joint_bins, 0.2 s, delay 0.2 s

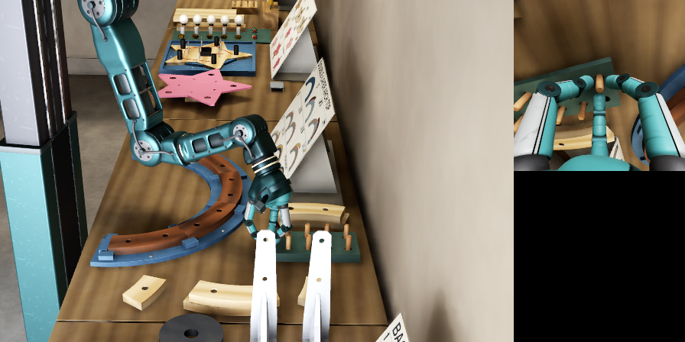R joints 18 12 105 -12 -79 -163, 470 -155 906, -1 0 -100, -80 60 0, 20, tips 0 -18 152, 16 9 153, -16 9 153. Torso joints 743. Base. Camera 635 -1575 1788, -12 88 -45, 99 15 2

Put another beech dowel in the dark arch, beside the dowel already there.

128 128 128 128 128 128 0 128 131 128 125 126 128 130 127 128 128 128 128 128
